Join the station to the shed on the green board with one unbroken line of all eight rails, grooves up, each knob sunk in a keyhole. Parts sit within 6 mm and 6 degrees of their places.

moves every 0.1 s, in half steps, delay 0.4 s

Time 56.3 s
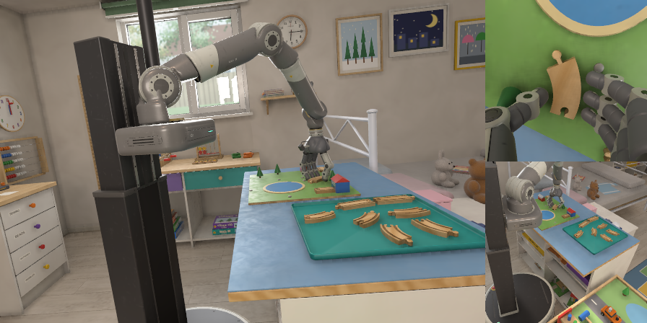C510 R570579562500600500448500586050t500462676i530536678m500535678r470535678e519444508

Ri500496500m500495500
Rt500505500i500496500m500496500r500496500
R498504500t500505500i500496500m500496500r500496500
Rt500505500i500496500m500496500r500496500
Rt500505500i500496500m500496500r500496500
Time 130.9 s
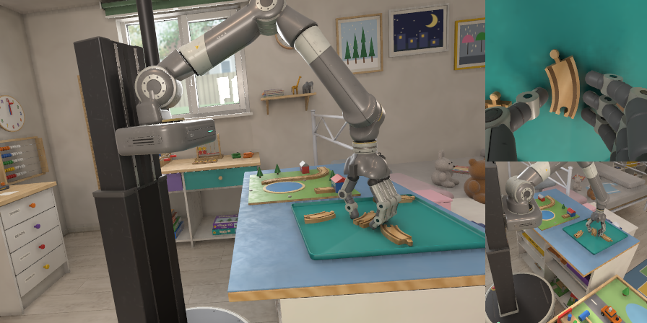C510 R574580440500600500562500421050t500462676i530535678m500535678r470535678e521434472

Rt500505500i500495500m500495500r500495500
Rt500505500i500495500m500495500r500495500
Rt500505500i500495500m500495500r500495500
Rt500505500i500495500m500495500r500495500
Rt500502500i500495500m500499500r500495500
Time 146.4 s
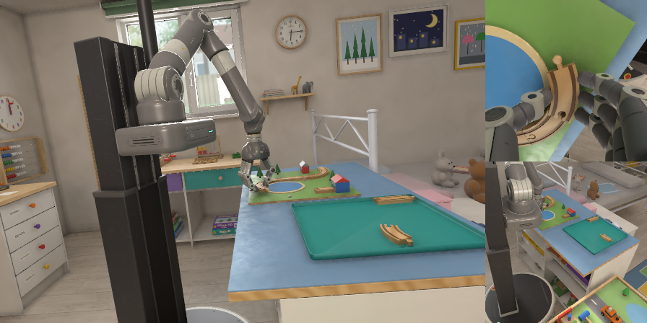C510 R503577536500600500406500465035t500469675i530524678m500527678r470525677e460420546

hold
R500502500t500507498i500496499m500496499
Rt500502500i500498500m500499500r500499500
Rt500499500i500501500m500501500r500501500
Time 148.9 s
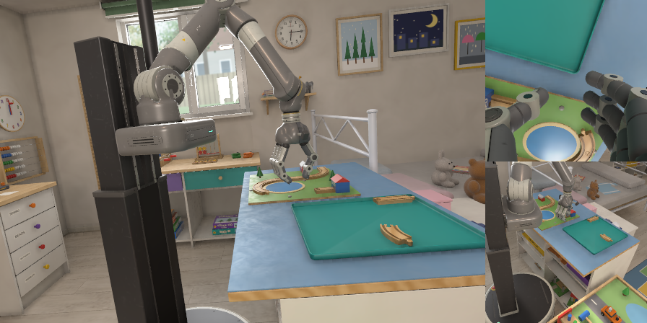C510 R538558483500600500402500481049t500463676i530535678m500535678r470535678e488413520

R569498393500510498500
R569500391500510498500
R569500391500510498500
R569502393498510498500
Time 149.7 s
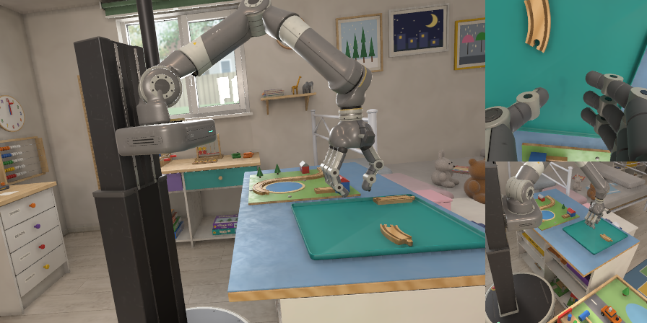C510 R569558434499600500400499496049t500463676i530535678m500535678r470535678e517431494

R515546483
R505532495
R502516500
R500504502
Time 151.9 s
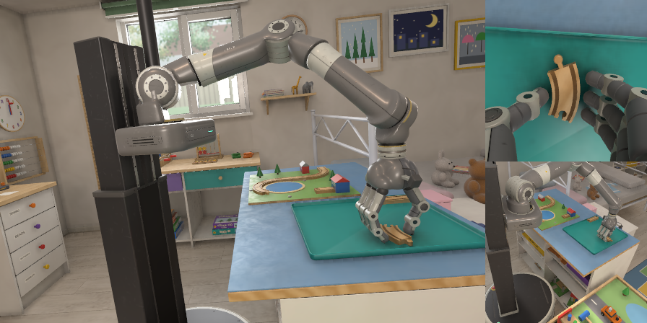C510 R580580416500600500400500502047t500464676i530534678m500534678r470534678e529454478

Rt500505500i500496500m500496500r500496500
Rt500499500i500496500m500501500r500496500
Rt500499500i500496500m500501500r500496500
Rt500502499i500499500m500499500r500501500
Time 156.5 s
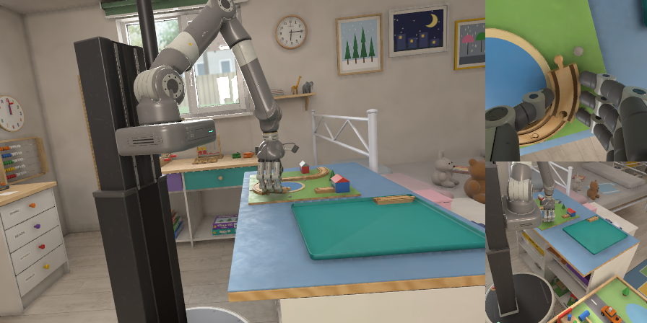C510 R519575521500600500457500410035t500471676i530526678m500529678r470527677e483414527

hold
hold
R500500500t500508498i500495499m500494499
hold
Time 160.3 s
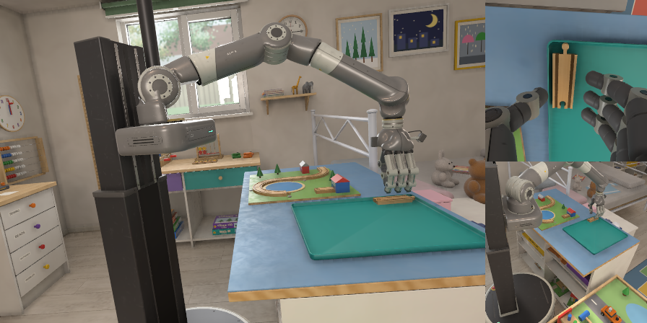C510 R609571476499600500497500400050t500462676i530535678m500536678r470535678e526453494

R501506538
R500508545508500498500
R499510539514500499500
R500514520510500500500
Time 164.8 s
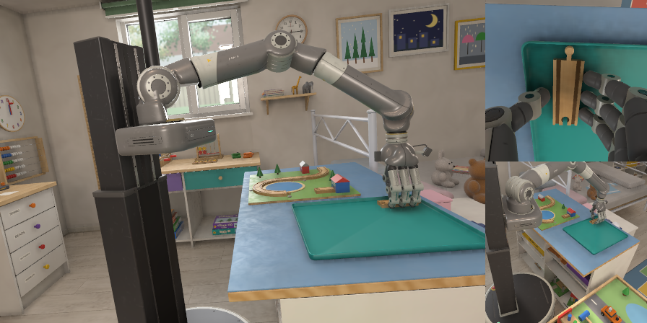C510 R609580469500600500494500400041t500466676i530531678m500530678r470530678e528459491

Rt500508498i500498499m500497499r500497499
Rt500512496i500496498m500495498r500496498
Rt500511497
R500496498i500495499m500494499r500495499
R498486500
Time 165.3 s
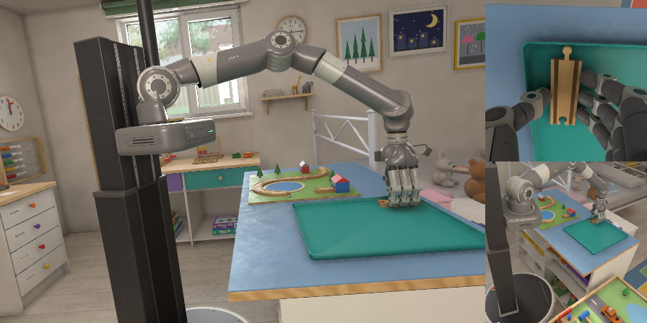C510 R609580469500600500494500400036t500468676i530527678m500527678r470527678e528459490

R496468503
R491450506
R480434514
R468424523
R446430539
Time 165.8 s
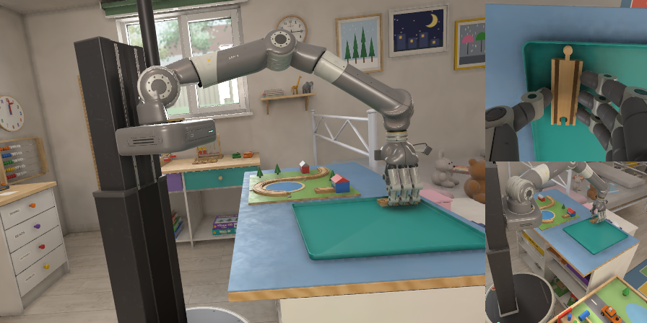C510 R609577469500600500494500400035t500468676i530527678m500527678r470527678e528456491

R427446555
R413470566
R407490569
R407500569500498502500
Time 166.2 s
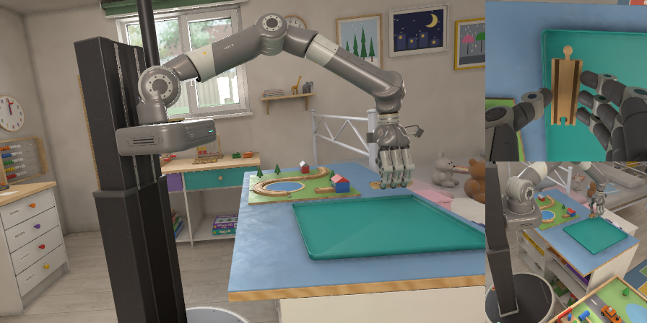C510 R601562474501600500494500400035t500468676i530527678m500527678r470527678e521440496

R407500569e446456547
R405500569
R405500569
R407500567
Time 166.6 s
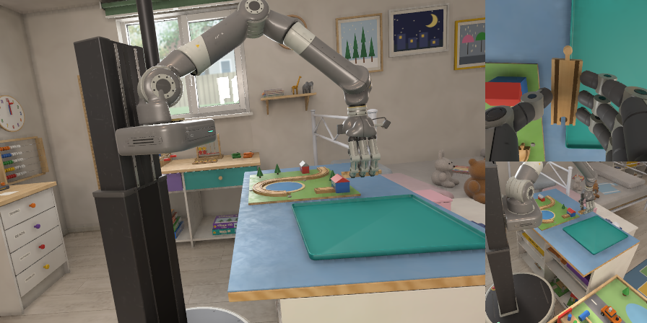C510 R582558489501600500495500400035t500468676i530527678m500527678r470527678e508424506

R409504566
R413524566
R424546558500498502500
R446560539
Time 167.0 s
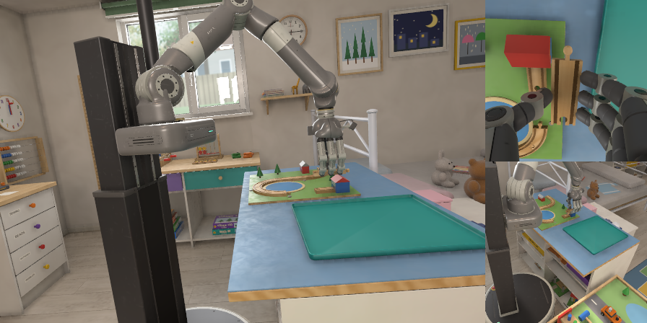C510 R561558505501600500495500400035t500468676i530527678m500527678r470527678e495415515

R471560520
R487546509
R494528503
R498512500
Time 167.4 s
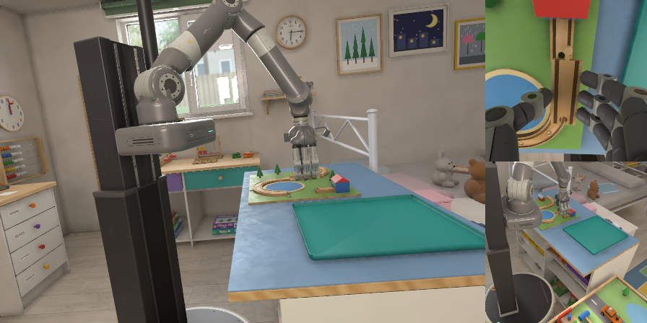C510 R544567517500600500496500400035t500468676i530527678m500527678r470527678e490415522

hold
hold
hold
R500500500
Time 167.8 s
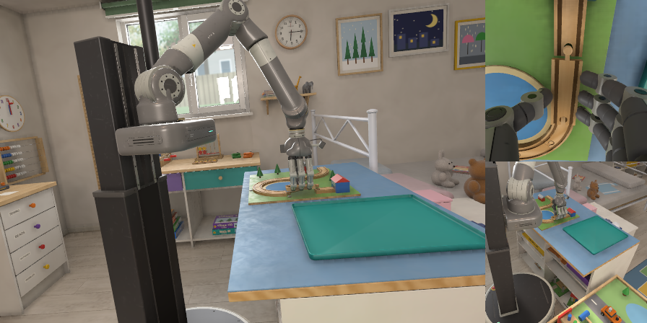C510 R542574518500600500496500400035t500468676i530527678m500527678r470527678e494419523

hold
R502502498500498500500
R501502496500498498500
R500502498499498494500
R498504500500500490500
R496506501500500490500
R498506498499500494500
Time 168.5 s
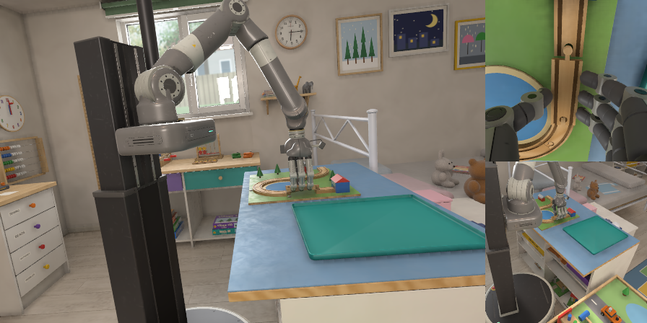C510 R543575518500600500497500400035t500468676i530527678m500527678r470527678e494420523

R498508498499500496500
hold
hold
R500500500
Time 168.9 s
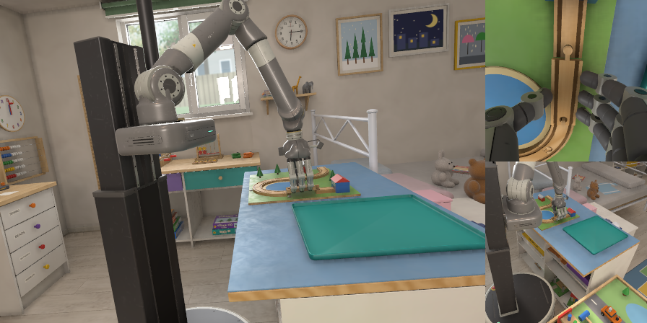C510 R543576518506600500497500400035t500468676i530527678m500527678r470527678e494419522

R500502500500500502500
R502504500501500506500
R504504499500500510500
R504502499500500510500
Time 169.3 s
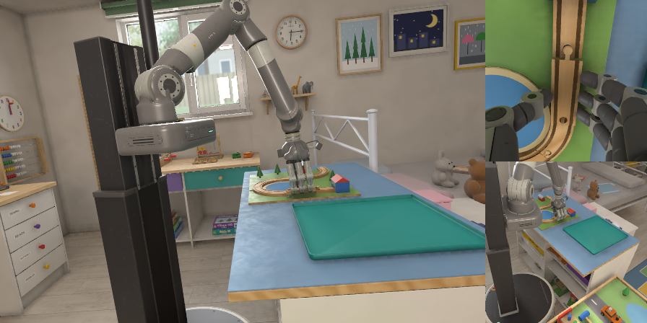C510 R542577517508600500497500400035t500468676i530527678m500527678r470527678e494419522

R502502502501500506500
hold
hold
R500500500
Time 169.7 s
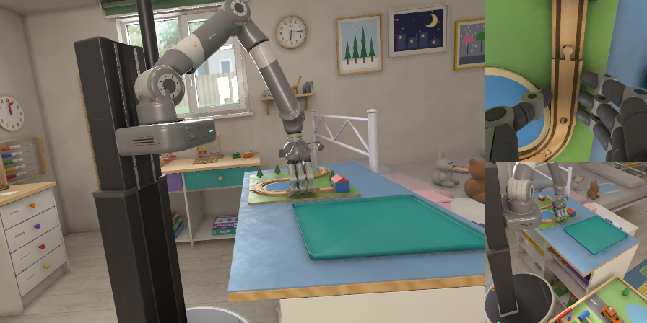C510 R543578518502600500497500400035t500468676i530527678m500527678r470527678e495421523

hold
hold
R500500498t500505499i500497499m500497499r500497499
R500502498t500501500i500500501m500499500r500499500
R500502500t500499500i500502500m500502500r500502500
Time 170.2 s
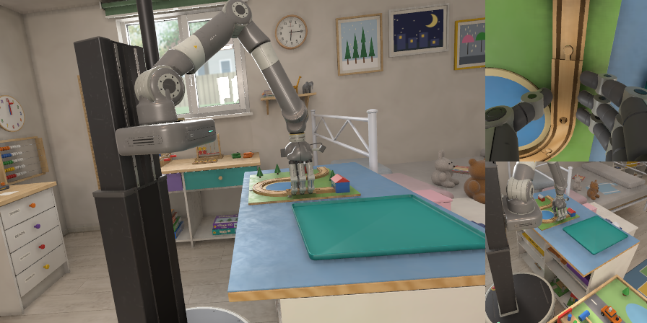C510 R543578518501600500497500400035t500468676i530527678m500527678r470527678e496422523

Rt500497500i500503500m500503500r500503500
Rt500496500i500504500m500504500r500504500
Rt500494500i500507500m500508500r500508500
Rt500494500i500505500m500506500r500506500
Rt500493500
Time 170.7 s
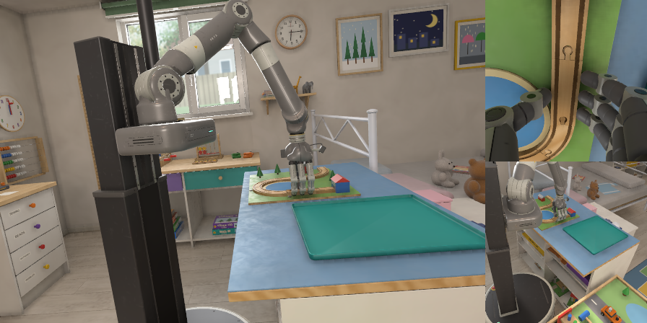C510 R543578518501600500497500400039t500467676i530529678m500529679r470528678e496422523

Rt500493500
hold
R500498500t500492500i500505499m500504499r500505499
R500490498t500483500i500513500m500513500r500513500
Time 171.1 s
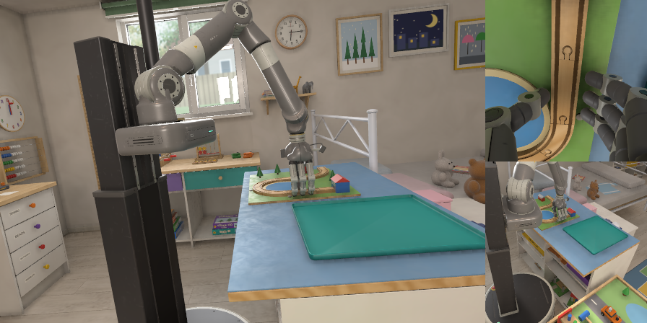C510 R543578517501600500497500400049t500463676i530535678m500535679r470535678e496422522

R500478498t500480500i500521500m500520500r500520500
R501458496t500486500i500518500m500518500r500518500
R500440490
R500420480
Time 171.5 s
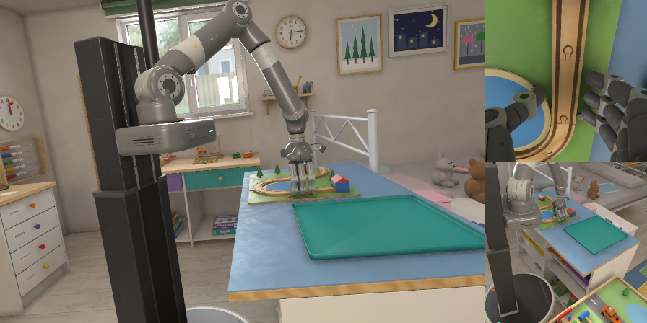C510 R543577518501600500497500400064t500453676i530540678m500540678r470540678e496421522

R502406467498500502500i500502500
R503404453
R505408440
R508418427
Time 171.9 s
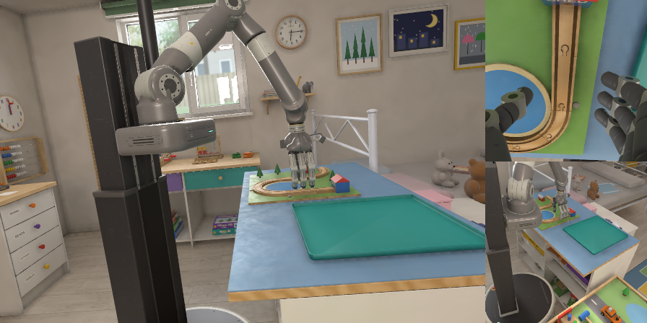C510 R543564515501600500497500400094t500440676i530557678m500557678r470558678e488412520

R508430417
R509444409
R510456404
R508472413
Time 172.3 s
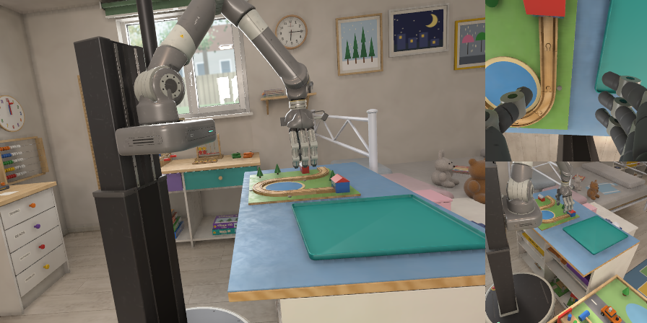C510 R544544502501600500497500400095t500439676i530558678m500558678r470558678e479401510

R507484431
R503494455
R503498471
R501500485
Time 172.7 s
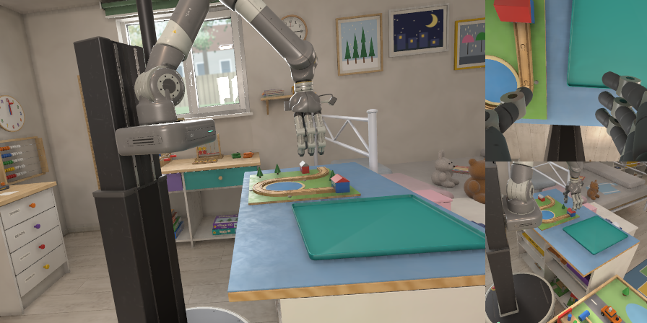C510 R546534482500600500497500400095t500439676i530558678m500558678r470558678e477396500

hold
hold
hold
hold
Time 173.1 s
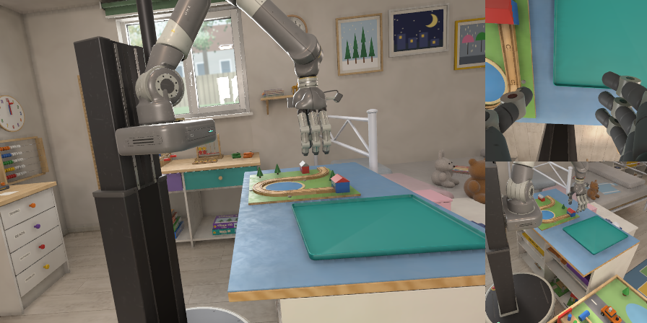C510 R547533475500600500497500400095t500439676i530558678m500558678r470558678e479396497

hold
hold
hold
hold
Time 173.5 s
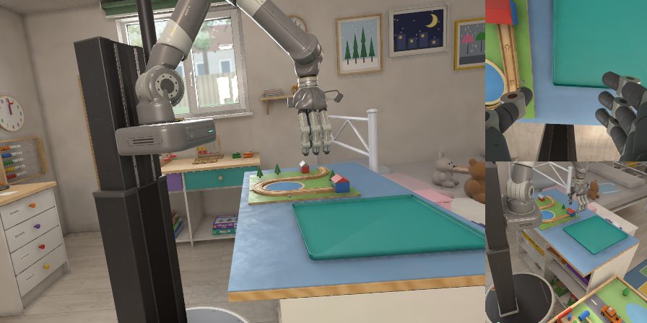C510 R547533475500600500497500400095t500439676i530558678m500558678r470558678e479396497

hold
hold
hold
hold
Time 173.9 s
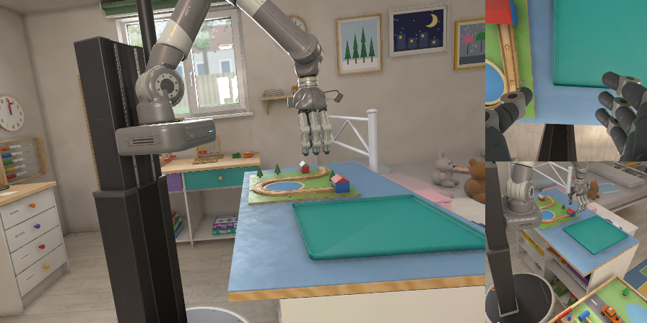C510 R547533475500600500497500400095t500439676i530558678m500558678r470558678e479396497

hold
hold
hold
hold
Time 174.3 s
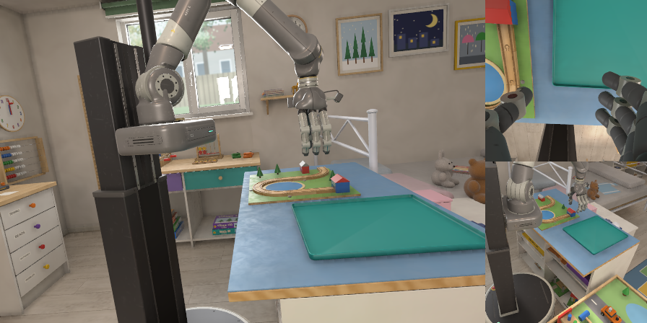C510 R547533475500600500497500400095t500439676i530558678m500558678r470558678e479396497

done
